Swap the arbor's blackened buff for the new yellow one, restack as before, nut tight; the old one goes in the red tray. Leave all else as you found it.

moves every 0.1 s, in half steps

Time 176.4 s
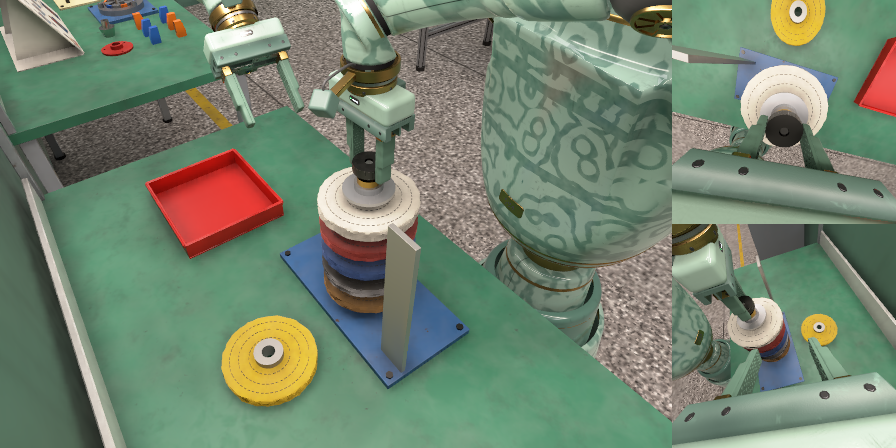C544 R476587399537567435413500451066e493565494 L507598380500600500432500573045e551519328

L500502500498380499500
L500502500498388499500e513470528
L501502498498430499500
L501502498498476499500
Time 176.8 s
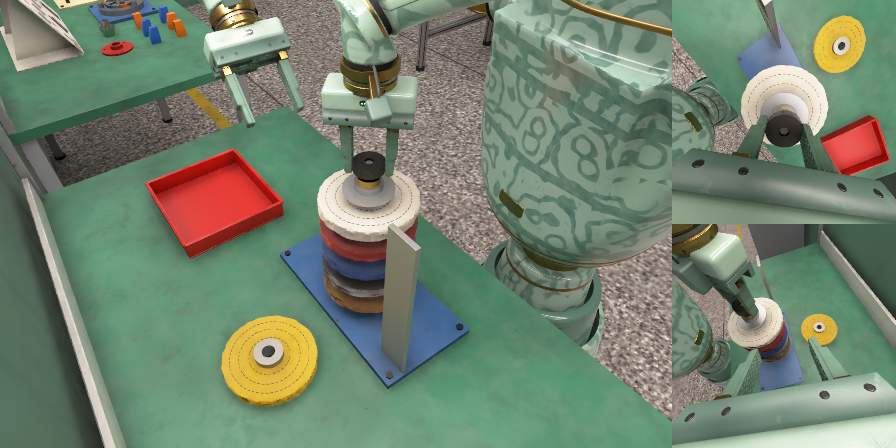C544 R476587399537567435413500451066e493565494 L507598380499600501402499518045e553515331

hold
L503502500498498499500
hold
hold
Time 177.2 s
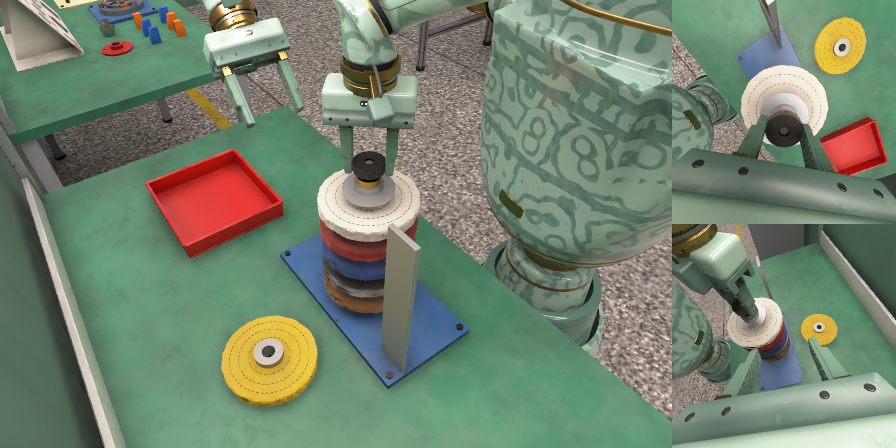C544 R476587399537567435413500451066e493565494 L507598380499600501401499517045e553515332

L503502500498550499516
L503502500498600499500
L503502500500616500500
L502500501501618498500
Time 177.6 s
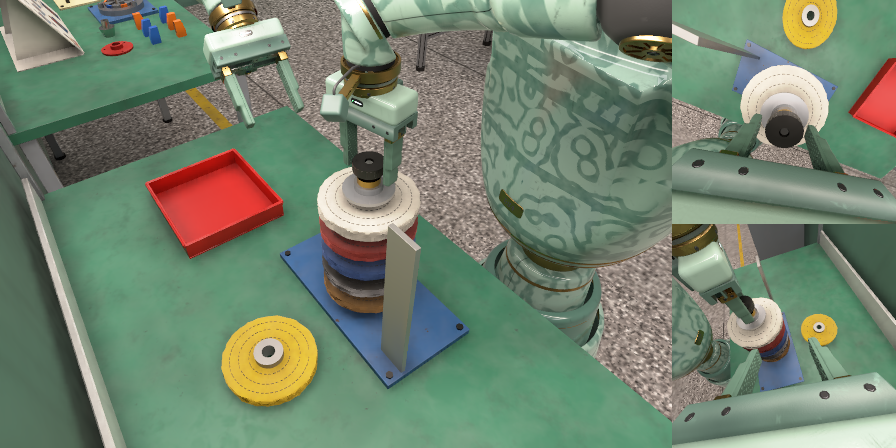C544 R476587399537567435413500451066e493565494 L507599380500600500436500577061e550522326

L502498501500616500500
L500498500500616500500
L500500500500616500500
L500500500502616501500
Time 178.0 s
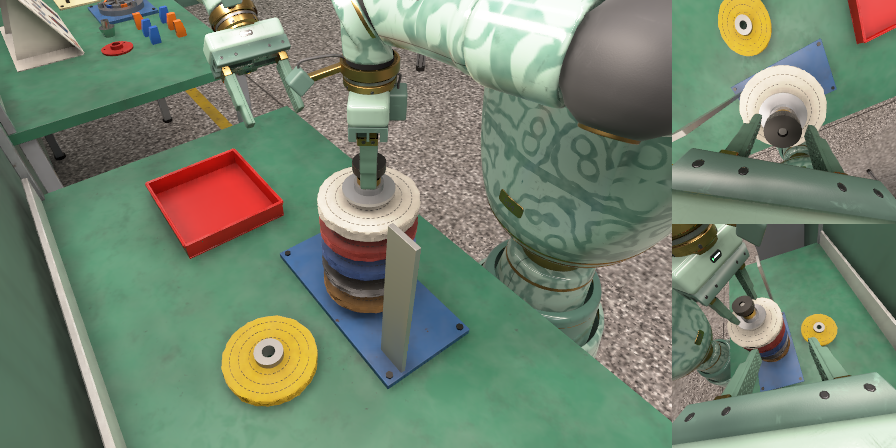C544 R476587399537567435413500451066e493565494 L507599380500600500510500600061e545533320

L502500501500616500500
L502500501500616500500
L502500501500616500500
L500500500500616500500
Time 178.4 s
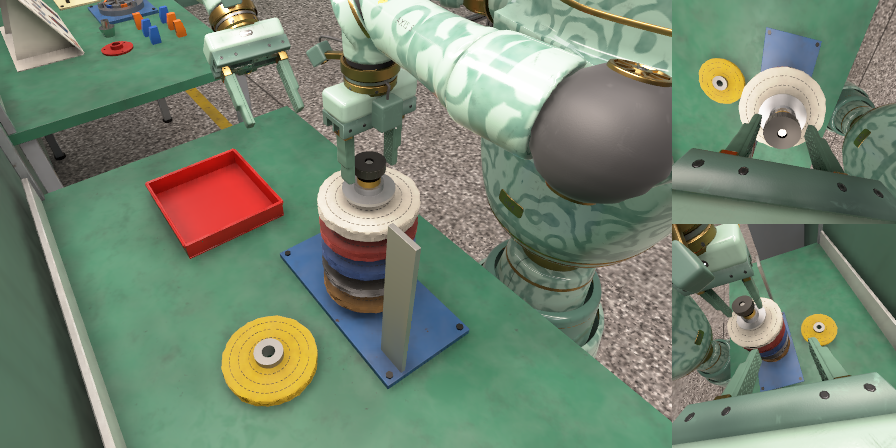C544 R476587399537567435413500451066e493565494 L507599380500600499590500545061e543544317

L500498500500616500500
L502498501502616501500
L502500501502618501500e491558498
L503500500500616500500
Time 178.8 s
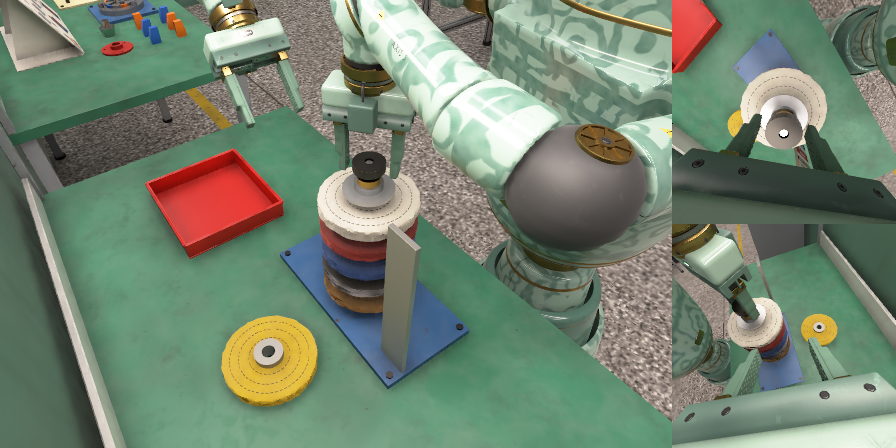C544 R476587399537567435413500451066e493566494 L507599380500600500590500457061e541555317

L502500501500616500500
L502500501500616500500e493550512
L502500501500616500500e495540509
L500500500502616501500e498516506
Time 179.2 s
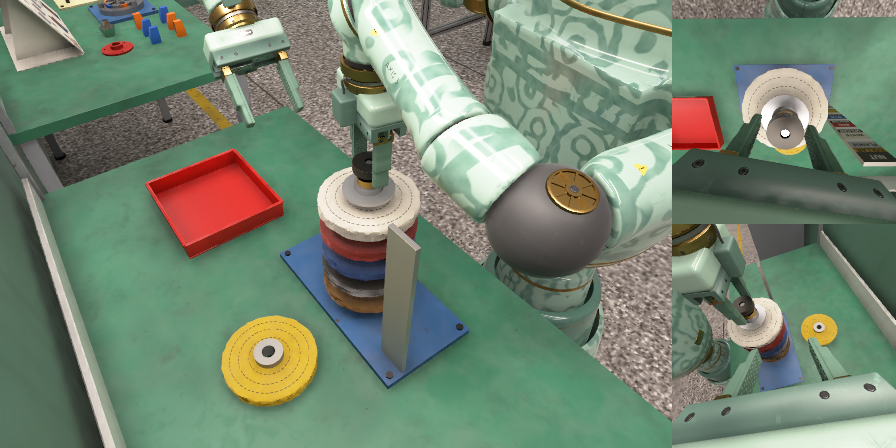C544 R476587399537567435413500451066e493565494 L507599380500600500535500406061e539565319

L500500500502618501500e500500500
L503498500500616500500e500500500
L503498500499616502500e500502500
L502500501502602501460e501498498
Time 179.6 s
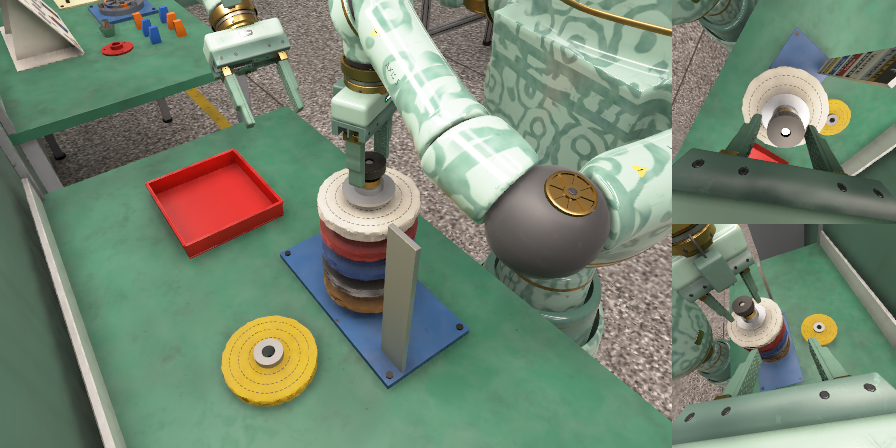C544 R476587399537567435413500451066e493565494 L507599380500600500440500420061e539566319

L500500500500518500460
L500500500500428500460
L503498502500388500490
L505498504500382500490
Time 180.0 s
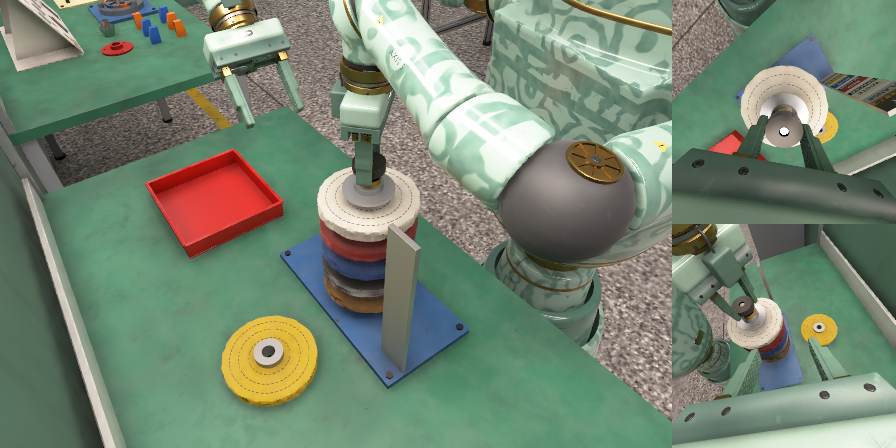C544 R476587398537567435413500451066e493565494 L507599380499600500474500403045e540559317

L505500504501380498490
L505500504500380497500
L505500504500380497500e509452502
L505500504500380497500
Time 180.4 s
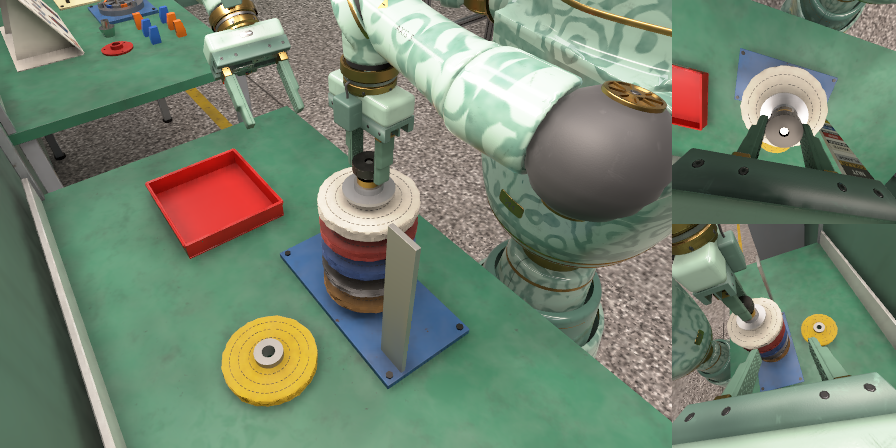C544 R476587398537567435413500451066e493565494 L507599380499600500559500420045e542547317

L505500504500380497500
L503500505498380499500
L503500505498382499500
L503500505500380497500
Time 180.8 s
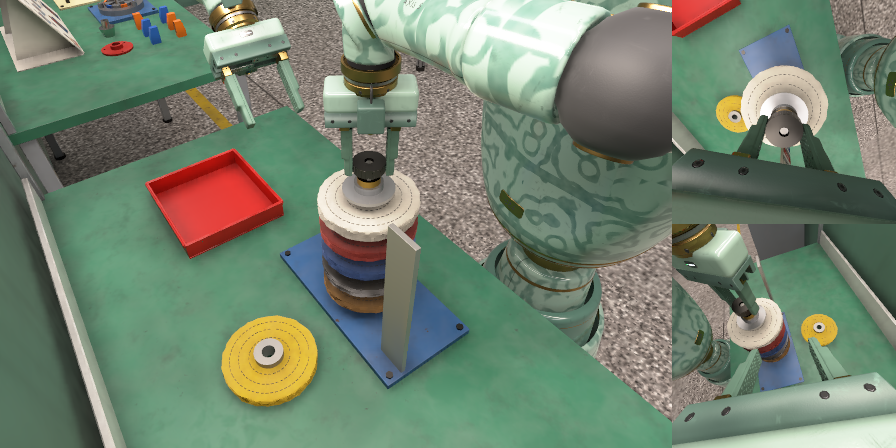C544 R476587398537567435413500451066e493565494 L507598379499600500600501508045e545536319

L503500505500380497500
L503500505500380497500
L503500505500382497500
L502502504500380497500
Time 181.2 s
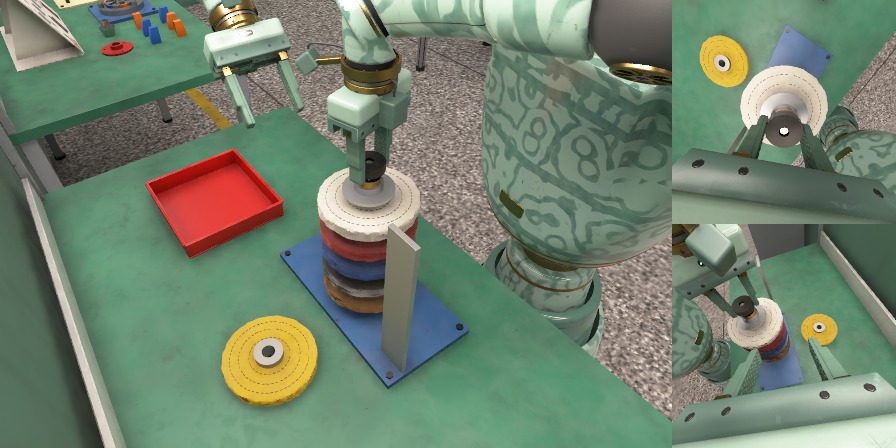C544 R476587399537567435413500451066e493565494 L507598380500600499556501583045e548525324

L502502504500380497500
L500502503500378500500e508478519
L500502503500380500500e500498503
L500502503498382499500e499500502
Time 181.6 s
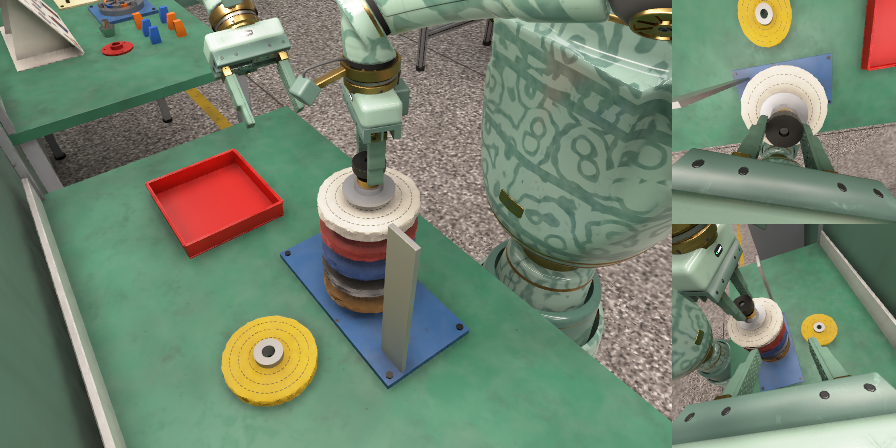C544 R476587399537567435413500451066e493566494 L507598380500600500480500598045e551519327

L500502503498382499500e499500502
L502502501498380499500e498502503
L502502501498380499500
L502502501498388499500
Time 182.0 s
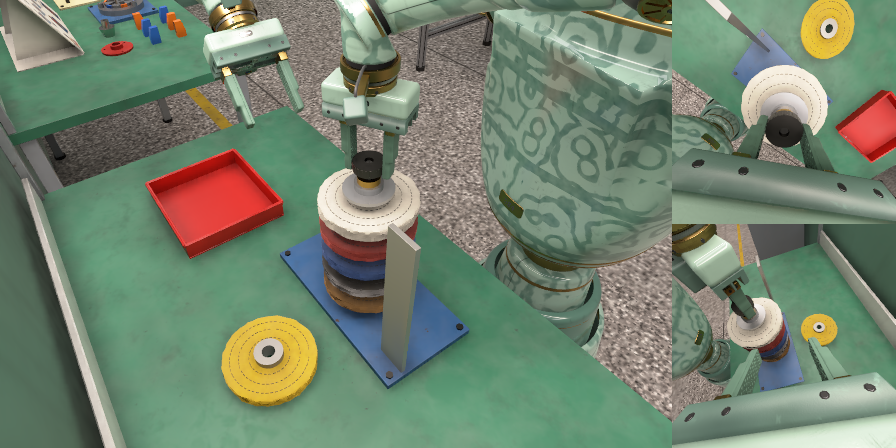C544 R476587399537567435413500451066e493566494 L507598380500600501407499536045e551518329

L503502500498430499500
L503502500
hold
hold
L502498501500500500500
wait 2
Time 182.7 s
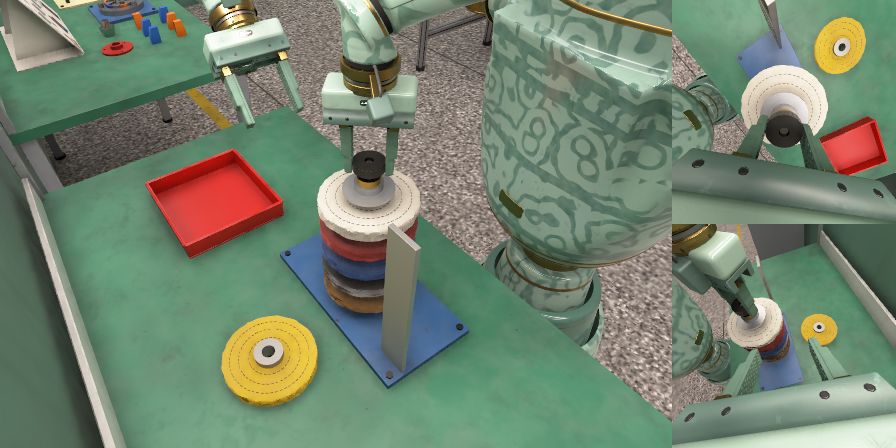C544 R476587399537567435413500451066e493566494 L507598380499600501401499517045e553514332

hold
L503500500498550499516
L503502500498600499500
L501502498500614500500
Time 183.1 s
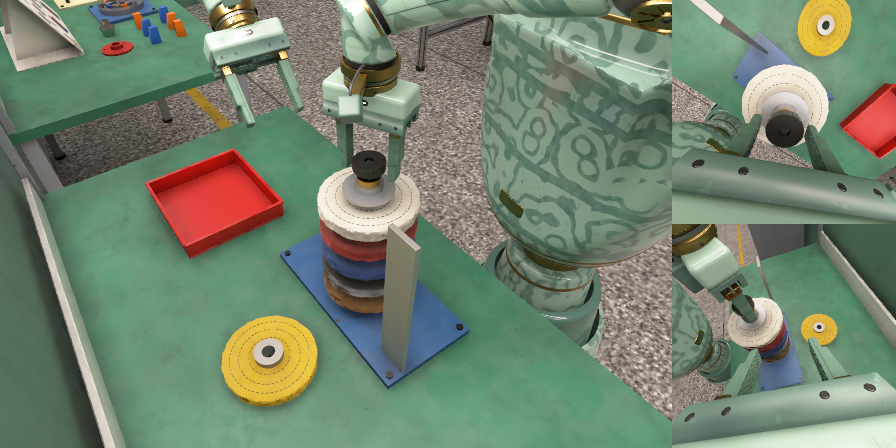C544 R476587399537567435413500451066e493565494 L507598380500600500421500561061e551519328

L500500500501616498500
L502498501501618498500
L502500501502616501500
L502500501502618501500
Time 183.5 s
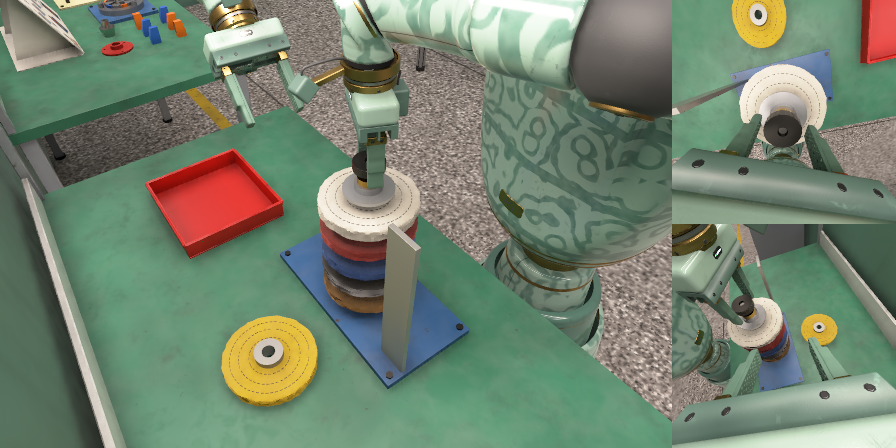C544 R476587399537567435413500451066e493565494 L507598380500600500498500600061e547530321

L500500500500618500500
L500500500500616500500
L502500501502616501500
L502498501502616501500
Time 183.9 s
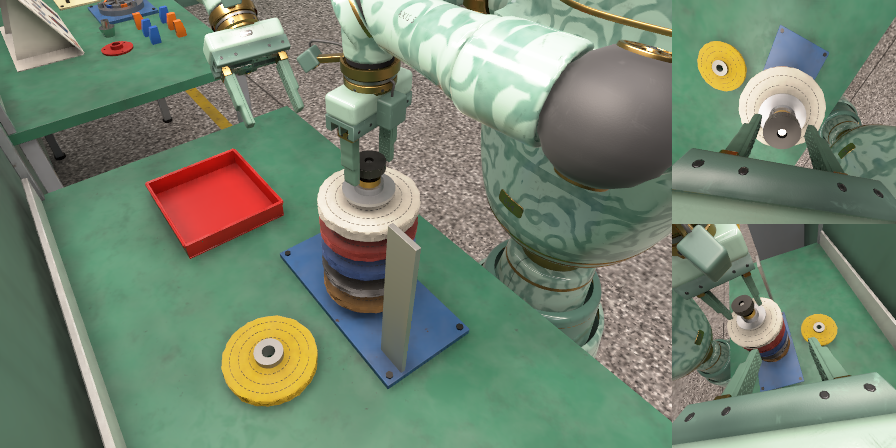C544 R476587399537567435413500451066e493565494 L507598380500600500577500564061e543541318

L501498498500616500500
L500500500500616500500
L502500501500616500500
L502500501502618501500
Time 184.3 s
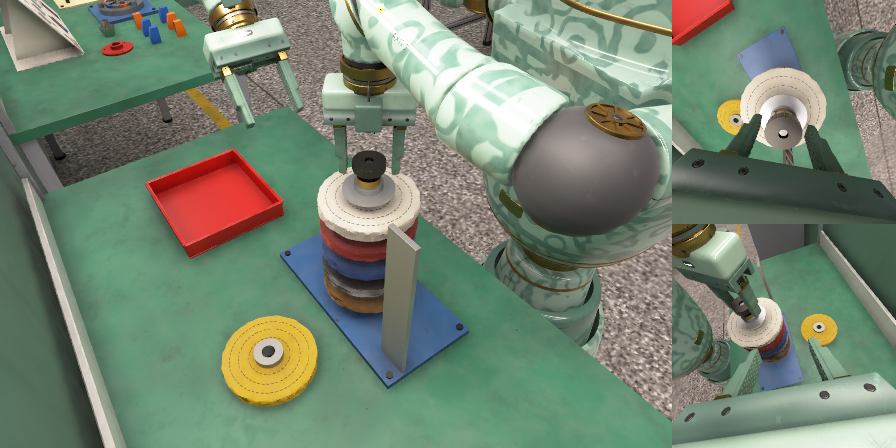C544 R476587399537567435413500451066e493565494 L507598380500600500598500479061e541552317

L502500501502616501500e491552505
L502500501499616502500
L502498501499618502500e493552509
L502498501500618500500e494540511
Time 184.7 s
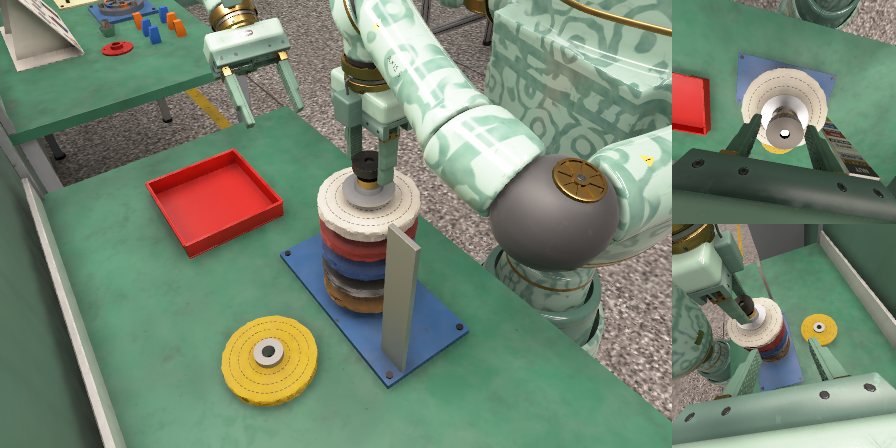C544 R476587399537567435413500451066e493566494 L507598380500600500544500410061e539563318

L500500500500616500500e499518502
L500500500502616501500e500506500
L503500500500616500500e501502498
L503498500500616500500e501498498
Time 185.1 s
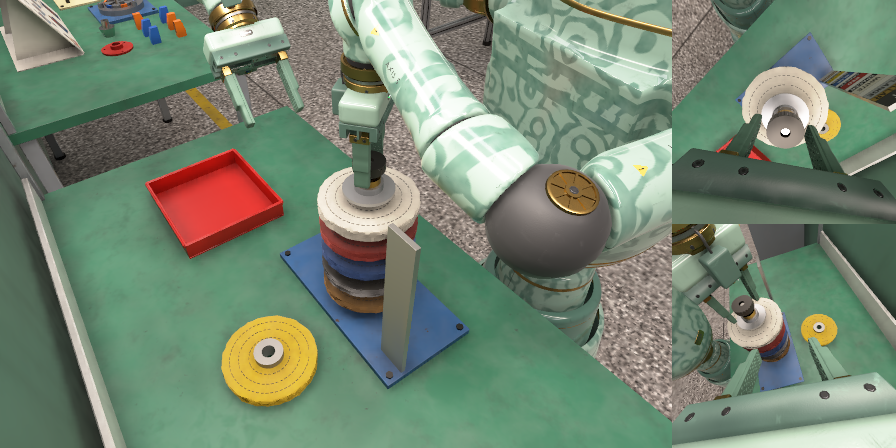C544 R476587399537567435413500451066e493565494 L507598380500600500458500409061e539565319

L502500501500602500460e501496498
L500500500500516500460
L503498502501428498460
L505498504501388498490
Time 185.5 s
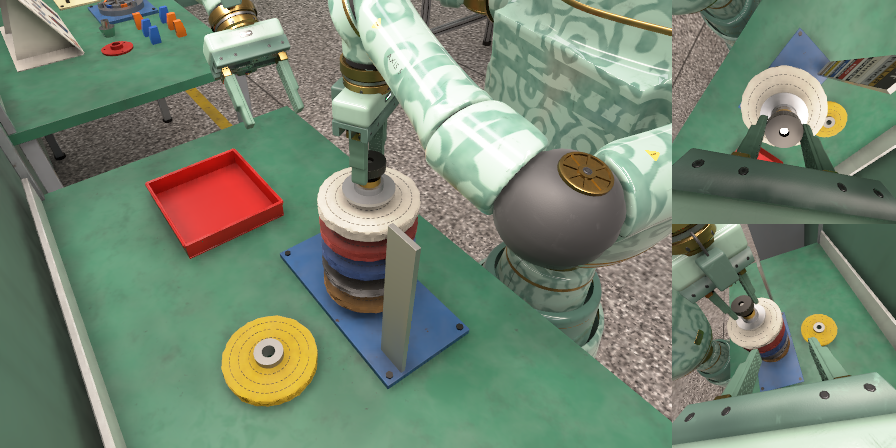C544 R476587398537567435413500451066e493565494 L507598380499600500463500407045e540561318

L505498504500382500490
L505500504500380500490
L505500504501378498500
L505500504501378498500
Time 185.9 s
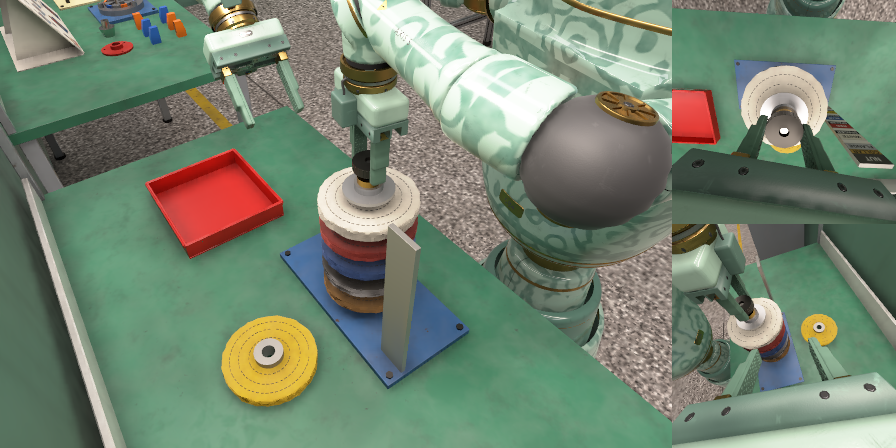C544 R476587398537567435413500451066e493565494 L507598380499600500540500408045e542549317

L505500504500380497500
L505500504500382497500
L503500505498382499500
L503500505498380499500
